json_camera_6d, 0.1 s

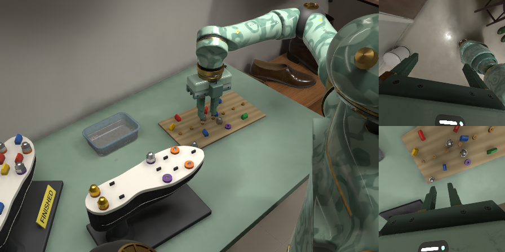R 49 -40 1066, -3 76 64, 89 -27 36, 28. L 32 452 224, -2 75 66, 23 -63 74, 110. Base. Camera 787, 2 -75 -66
{"right": {"position": [0.049, -0.040, 1.066], "rotation": [-0.455, -0.584, 0.673, 0.890, -0.274, 0.364], "gripper": 0.028}, "left": {"position": [0.032, 0.452, 0.224], "rotation": [-0.972, -0.169, 0.164, 0.234, -0.635, 0.736], "gripper": 0.110}, "base": [0.000, 0.000, 0.000]}

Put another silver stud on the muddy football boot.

{"right": {"position": [0.072, -0.047, 1.115], "rotation": [-0.545, -0.557, 0.626, 0.838, -0.336, 0.430], "gripper": 0.028}, "left": {"position": [0.032, 0.452, 0.224], "rotation": [-0.972, -0.169, 0.164, 0.234, -0.634, 0.737], "gripper": 0.110}, "base": [0.000, 0.000, 0.000]}
